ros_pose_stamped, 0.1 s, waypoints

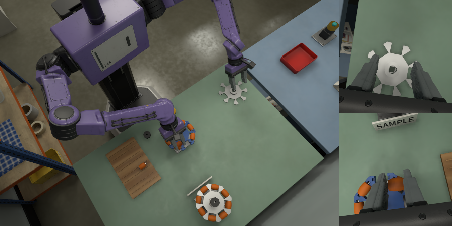R 575 -36 146, 51 -6 -86, -10 -99 1, 29. L 527 393 105, 50 -7 -87, -14 -99 0, 57. Base. Camera 755 -202 1133, -30 21 -93, 64 76 -3
right_pose: {position: {x: 0.5749, y: -0.0358, z: 0.1457}, orientation: {x: 0.963, y: -0.048, z: 0.265, w: 0.017}}
right_gripper: {position: 0.0288}
left_pose: {position: {x: 0.5267, y: 0.3934, z: 0.1047}, orientation: {x: 0.963, y: -0.068, z: 0.259, w: 0.020}}
left_gripper: {position: 0.0570}
base: {forward: 0.0000, left: 0.0000, turn_left: 0.000}

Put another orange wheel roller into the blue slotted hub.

right_pose: {position: {x: 0.5940, y: -0.0039, z: 0.1447}, orientation: {x: 0.960, y: -0.049, z: 0.274, w: 0.014}}
right_gripper: {position: 0.0178}
left_pose: {position: {x: 0.5269, y: 0.3926, z: 0.1052}, orientation: {x: 0.963, y: -0.068, z: 0.259, w: 0.016}}
base: {forward: 0.0000, left: 0.0000, turn_left: -0.001}
